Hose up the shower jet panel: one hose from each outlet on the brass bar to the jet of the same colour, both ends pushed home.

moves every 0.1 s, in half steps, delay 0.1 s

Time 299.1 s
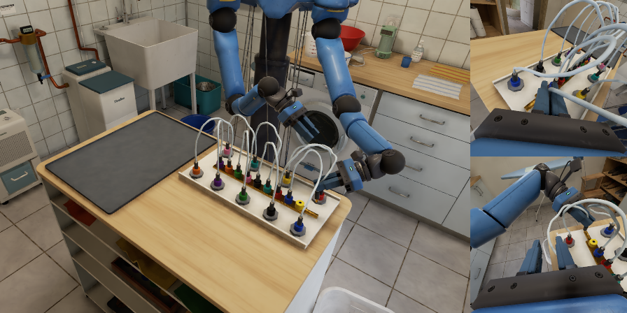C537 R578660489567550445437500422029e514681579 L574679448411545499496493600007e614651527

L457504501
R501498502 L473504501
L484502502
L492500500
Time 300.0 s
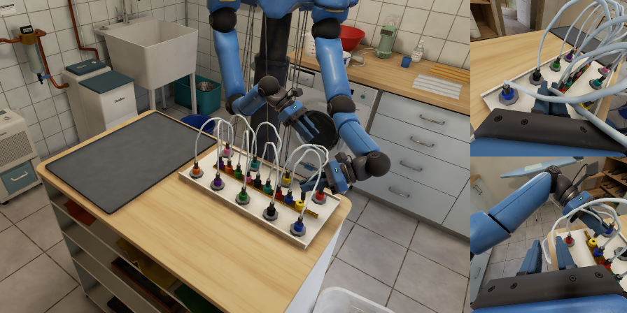C537 R578660489567550445437500422029e514681579 L563680448411545502498493600007e608651526

L500504500514492505500
L498504501514492505500
L498502501512490505500
L498504501512490505500
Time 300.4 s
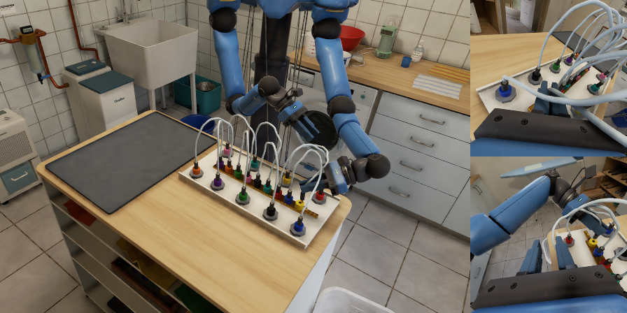C537 R578660489567550445437500422029e514681579 L563681448409541500493483598007e609652527

hold
hold
hold
L499502502
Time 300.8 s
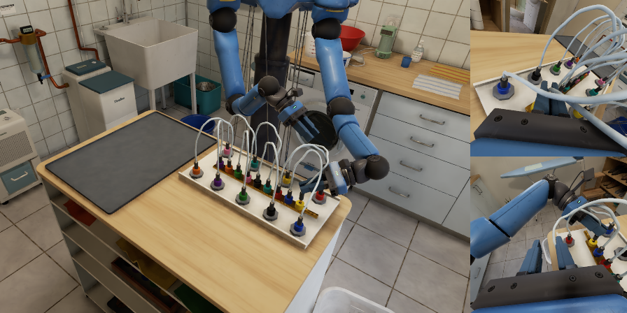C537 R578660489567550445437500422029e514681579 L563682448408539498489478597007e609654528

L499506504
L499506502
L500506500
L501506498
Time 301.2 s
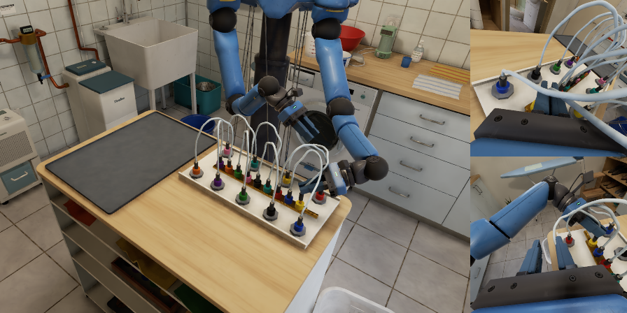C537 R578660489567550445437500422029e514681579 L563683448408539498489478597007e609654528

L501508496
L501510496
L501512498502500499500
hold
